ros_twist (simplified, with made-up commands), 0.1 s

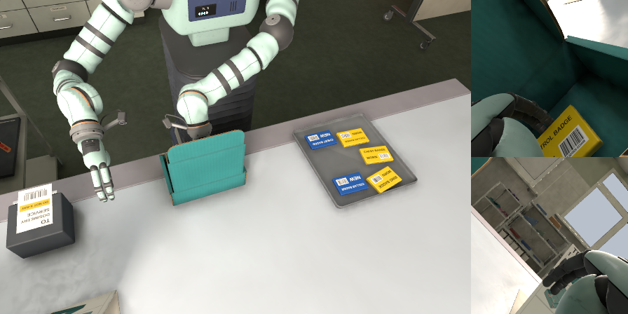R 610 -413 949, 53 0 -85, 85 0 53, 43, tips 13 12 104, 18 67 105, 3 68 105. L 534 -188 803, 0 0 -100, -100 0 0, 51, tips 13 -8 104, 18 -71 106, 4 -72 105. Base. Camera 1017 -295 1541, -55 23 -81, 35 94 3

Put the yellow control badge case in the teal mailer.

right_twist: {linear: {x: 0.000, y: 0.000, z: 0.000}, angular: {x: 0.00, y: 0.00, z: 0.00}}
right_gripper: {position: 0.043}
right_thumb: {thumb_x: 0.000, thumb_y: 0.000, thumb_z: 0.000}
right_index: {index_x: 0.000, index_y: 0.000, index_z: 0.000}
right_middle: {middle_x: 0.000, middle_y: 0.000, middle_z: 0.000}
left_twist: {linear: {x: -0.006, y: 0.005, z: -0.024}, angular: {x: 0.00, y: 0.00, z: 0.00}}
left_gripper: {position: 0.036}
left_thumb: {thumb_x: 0.012, thumb_y: 0.032, thumb_z: 0.004}
left_index: {index_x: -0.007, index_y: -0.019, index_z: -0.006}
left_middle: {middle_x: 0.000, middle_y: 0.000, middle_z: 0.000}
cmd_vel: {linear: {x: 0.000, y: 0.000}, angular: {z: 0.00}}
